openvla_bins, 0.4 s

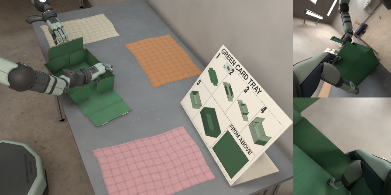R -187 -99 1493, 32 28 90, 68 -73 -1, 58, tips 15 0 104, 18 88 105, 4 53 101, -11 60 101. L -390 -243 1525, 24 90 37, -54 -20 82, 81, tips 13 10 103, 18 -89 104, 3 -89 106, -11 -90 102. Base. Camera 982, 2 -73 -68

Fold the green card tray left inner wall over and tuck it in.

128 128 128 128 128 128 195 128 128 128 128 128 128 128 128 128 128 128 128 130 130 126 128 128 128 242 128 123 129 128 133 129 128 134 128 128 132 128 128 128 128
